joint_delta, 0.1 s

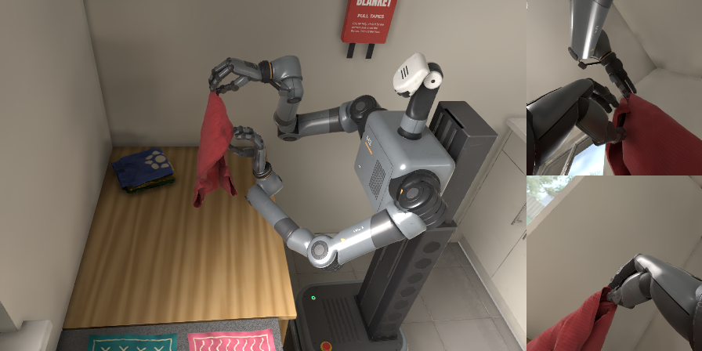R joints 48 34 -12 129 9 -85 36, 594 -163 570, 76 5 -65, 65 4 76, 0, tips 17 41 124, 24 57 124, 6 56 125, -13 50 121. L joints 47 7 -63 71 -110 -82 114, 541 -138 410, 90 0 43, 43 0 -90, 42, tips 17 -18 123, 26 -76 125, 6 -76 125, -15 -76 121. Torso joints 637. Base. Camera 650 900 1156, -15 -75 -65, -99 14 8

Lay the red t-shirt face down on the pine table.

Rt505533483i499483492m500489495r500500500 L506502506508505510494501t500500500i500500500m500500500r500501500 B500500500
